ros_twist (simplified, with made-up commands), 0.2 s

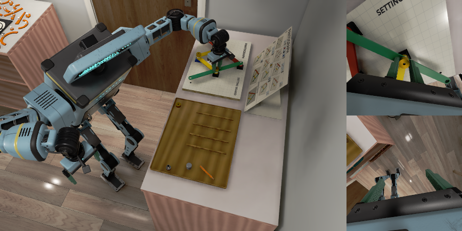R 394 -338 236, 0 0 -100, 0 -100 0, 110. L 414 557 72, 0 0 -100, -29 -96 0, 27. Base. Camera 994 -493 1239, -39 45 -80, 78 62 -4

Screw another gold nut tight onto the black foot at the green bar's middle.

right_twist: {linear: {x: 0.000, y: 0.000, z: 0.000}, angular: {x: 0.00, y: 0.00, z: 0.00}}
right_gripper: {position: 0.110}
left_twist: {linear: {x: 0.000, y: 0.000, z: 0.000}, angular: {x: 0.01, y: 0.00, z: -2.04}}
left_gripper: {position: 0.023}
cmd_vel: {linear: {x: 0.000, y: 0.000}, angular: {z: 0.00}}
